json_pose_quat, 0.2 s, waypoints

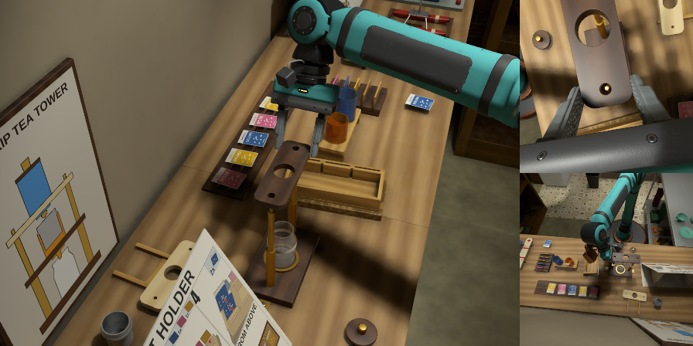R 573 317 261, -29 31 -91, 72 69 0, 55. Base. Camera -121 723 918, 67 -32 -67, -43 -90 0
{"arm": {"position": [0.573, 0.317, 0.261], "rotation": [0.200, -0.384, -0.898, -0.085], "gripper": 0.055}, "base": [0.000, 0.000, 0.000]}

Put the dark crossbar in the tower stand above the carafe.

{"arm": {"position": [0.573, 0.317, 0.245], "rotation": [0.201, -0.383, -0.898, -0.086], "gripper": 0.045}}
